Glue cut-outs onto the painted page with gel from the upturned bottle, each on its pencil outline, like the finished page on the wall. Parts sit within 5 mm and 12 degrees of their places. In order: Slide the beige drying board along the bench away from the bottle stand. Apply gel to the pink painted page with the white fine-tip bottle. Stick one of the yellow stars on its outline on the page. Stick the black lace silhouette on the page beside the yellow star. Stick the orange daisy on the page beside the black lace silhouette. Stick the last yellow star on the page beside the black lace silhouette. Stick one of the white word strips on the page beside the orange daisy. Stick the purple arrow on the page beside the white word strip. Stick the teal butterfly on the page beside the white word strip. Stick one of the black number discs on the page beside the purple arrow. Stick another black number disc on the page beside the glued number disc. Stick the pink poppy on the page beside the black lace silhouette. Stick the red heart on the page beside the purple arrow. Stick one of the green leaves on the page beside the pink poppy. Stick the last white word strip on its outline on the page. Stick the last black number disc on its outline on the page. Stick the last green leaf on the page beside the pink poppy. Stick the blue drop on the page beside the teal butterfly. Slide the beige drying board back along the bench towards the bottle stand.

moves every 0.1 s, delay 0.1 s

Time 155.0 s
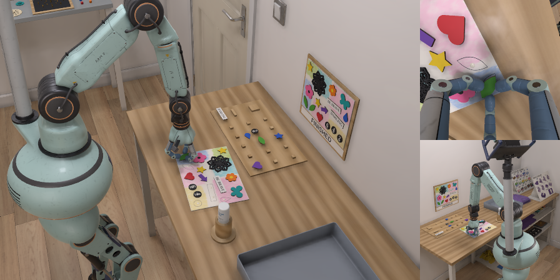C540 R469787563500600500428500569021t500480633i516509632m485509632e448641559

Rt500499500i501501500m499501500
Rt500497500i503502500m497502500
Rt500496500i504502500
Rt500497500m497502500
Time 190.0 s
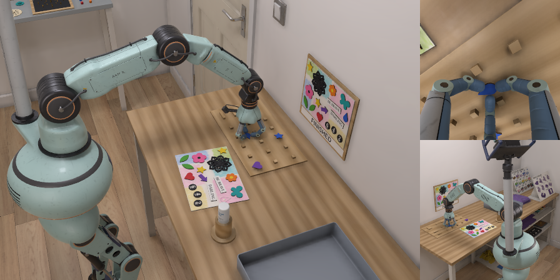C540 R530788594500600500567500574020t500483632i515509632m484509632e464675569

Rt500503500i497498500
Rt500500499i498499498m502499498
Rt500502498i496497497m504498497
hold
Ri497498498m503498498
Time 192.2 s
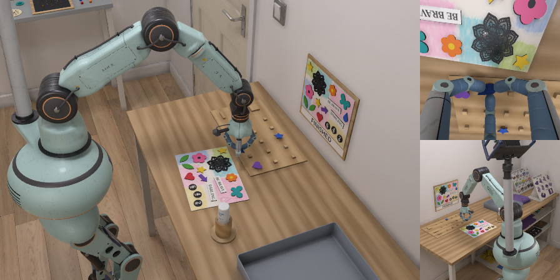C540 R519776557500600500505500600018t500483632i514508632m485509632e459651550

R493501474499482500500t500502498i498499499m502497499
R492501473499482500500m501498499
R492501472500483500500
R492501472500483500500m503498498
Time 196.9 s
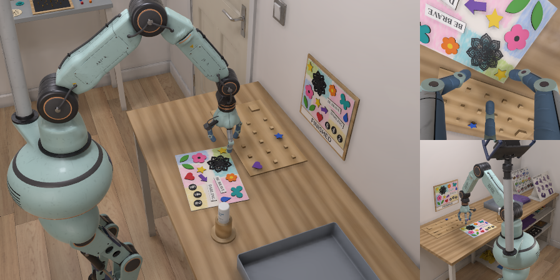C540 R508769570500600500486500599076t500454647i540523646m461523646e451643557

R503498549500518500500
R502498548501518500500
R502499548501518500500
R502499550501519500500
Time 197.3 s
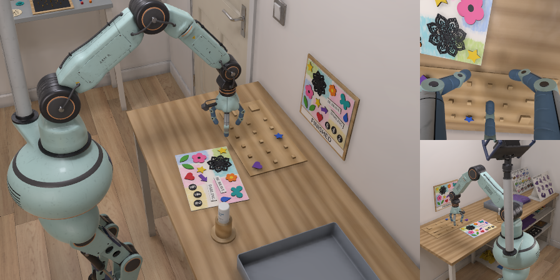C540 R510768591500600499513501599076t500454647i540523646m461523646e450647568

R502500551501519500500
R503500552501518500500
R503501552500517500500
R502503552500517500500
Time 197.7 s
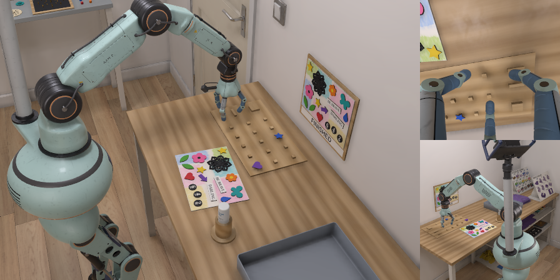C540 R512768614500600499540501592076t500454647i540523646m461523646e450655579

R502504553501516500500
R502506553501515500500
R502509552501513500500
R502514548501510499500
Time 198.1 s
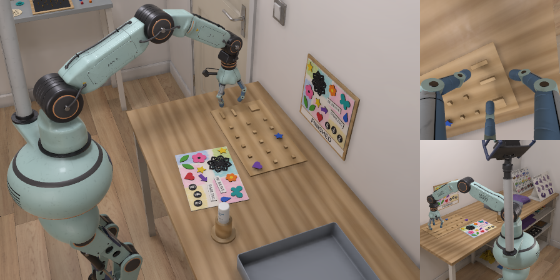C540 R513770634499600499558501582076t500454647i540523646m461523646e451666587

R502518543501506499500
R502521530501503500500
R501521516
R501513506
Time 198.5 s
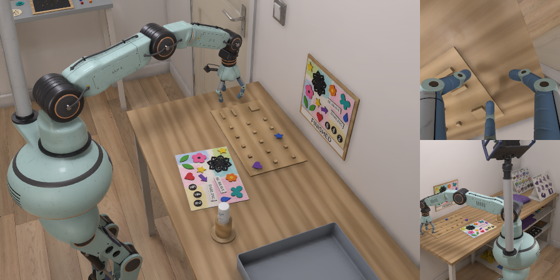C540 R514779650499600500565501576076t500454647i540523646m461523646e451689596

hold
hold
R500500500
R500501500
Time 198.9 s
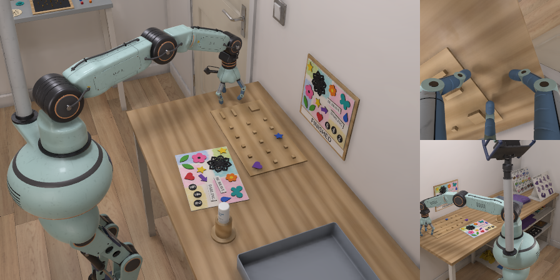C540 R514780650500600500564500576076t500454647i540523646m461523646e451690597

R500505500
R500510500
R501512501
R501510501
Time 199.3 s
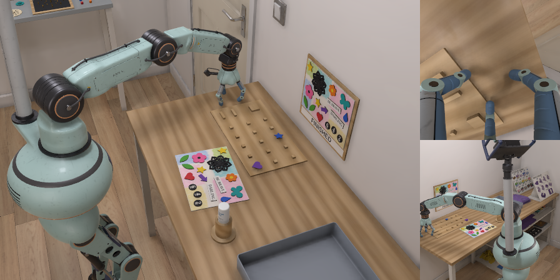C540 R514783650500600500564500577076t500454647i540523646m461523646e451694597

R500507500
R500504499
R502502495
R505502489
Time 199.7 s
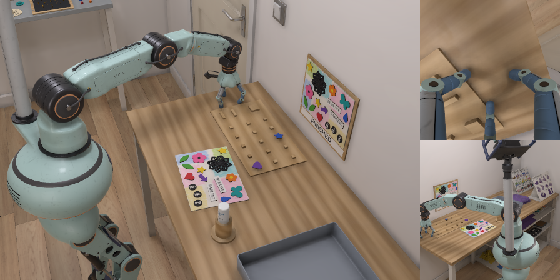C540 R514785650500600500564500577075t500454647i540523646m461523646e452694597

R508501483m499500501
R511501478m498500501
R514501472
R515502469m497500501
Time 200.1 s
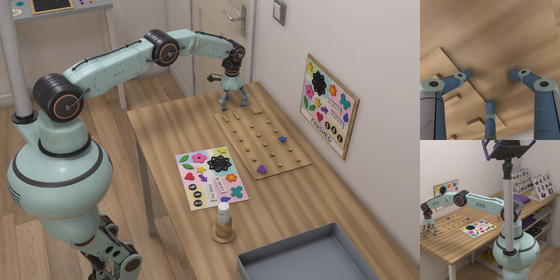C540 R518785641500600501564499577075t500454647i540523646m462523646e454690592

R516502468
R516502468t500499500m496499501
R516502467m495499501
R516502467
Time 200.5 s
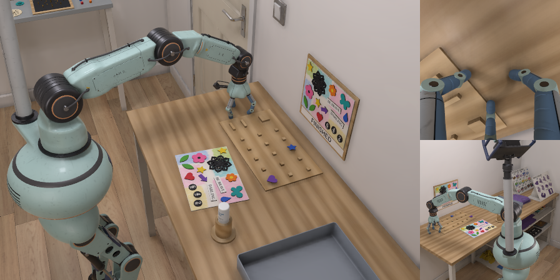C540 R525785628500600501564499577075t500454646i540523646m463523646e458685586

R516502467m494499500
R515502467499500500500
R515502467m493499500
R516501468m494499501
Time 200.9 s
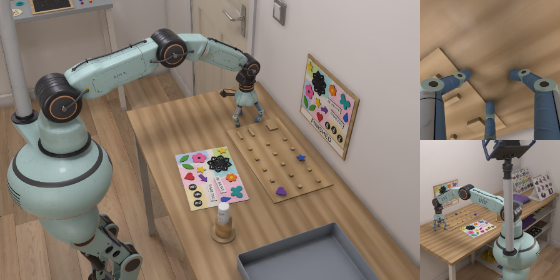C540 R531785614501600500564500577077t500454646i540523646m460523646e462683579

R517501467
R516501468
R515502468
R515502468
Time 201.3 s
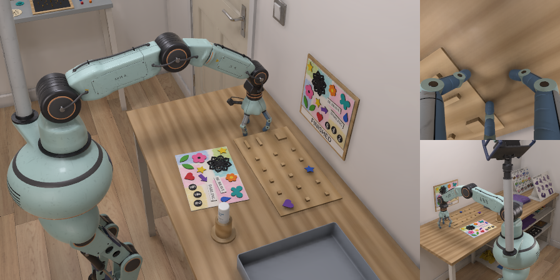C540 R537785600501600500564500577077t500454646i540523646m459523647e465684572

R514502471m497500500
R512502475
R509502481m498500500
R507502486
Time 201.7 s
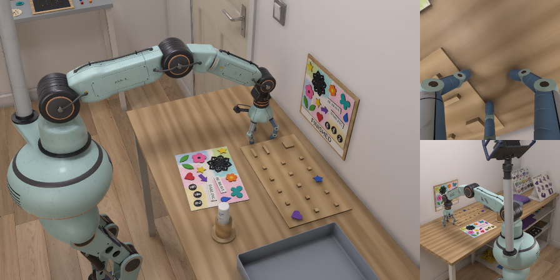C540 R542785590501600500564500577077t500454646i540523646m459523647e467685566

R504502492t500501500
hold
Rm499499500
hold
R500500499m499499501
R500489499
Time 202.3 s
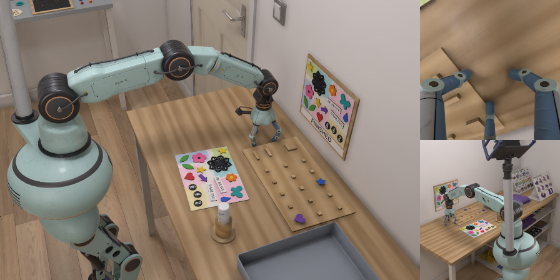C540 R543785588500600500564500577077t500454646i540523646m459523646e468686565

R499477499t500493500i505503500m494502500
R491468497t500481500i516509500m485509499
R482465494t500471500i525515500m476515499
R473462491t500472500i523513500m478514500
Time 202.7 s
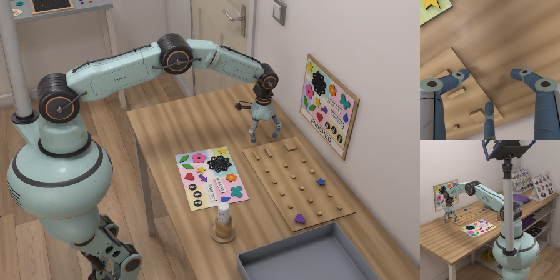C540 R541775587501600500564500577098t500443647i549528647m450527647e465672564

R467460489t500482500i517509500m484510500
R465458488i509505500m492506500
R465458488t500496500
R465458488i501501500m499501500
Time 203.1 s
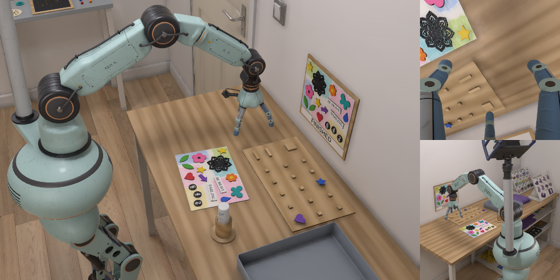C540 R526758582501600500564499577142t500419647i571540647m429541647e453647561

R465458488
R464461488t500501500
R465466489t500501500
R471475491
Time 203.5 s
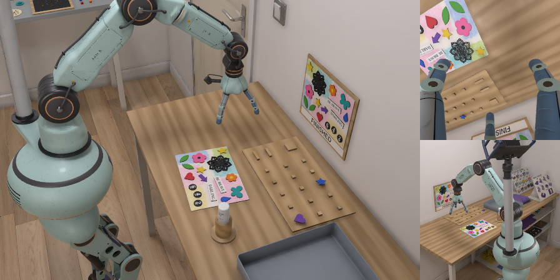C540 R511741577501600500564499577142t500418647i571541647m429541647e438630557

R477484493
R487493496
hold
hold
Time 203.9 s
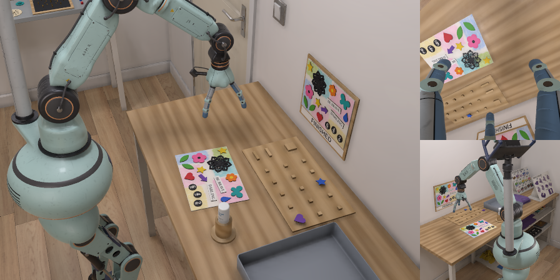C540 R502735575501600500564500577142t500418647i571541647m429541647e432625555

hold
hold
hold
hold
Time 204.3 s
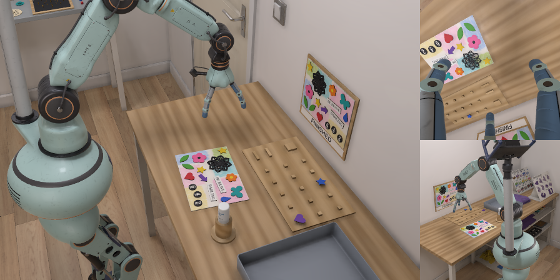C540 R503735575500600500564500577142t500418647i571541647m429541647e433625555

hold
hold
hold
hold
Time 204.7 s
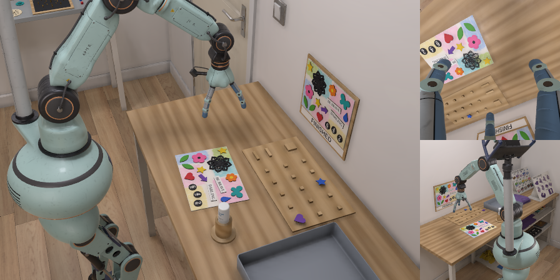C540 R503735575500600500564500577142t500418647i571541647m429541647e433625555

hold
hold
hold
hold
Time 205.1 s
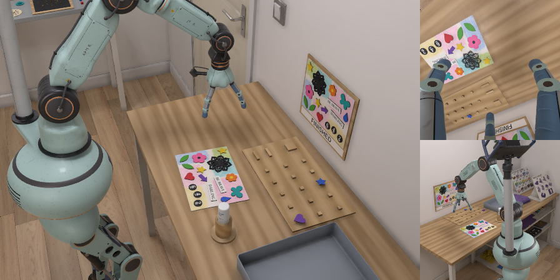C540 R503735575500600500564500577142t500418647i571541647m429541647e433625555

done
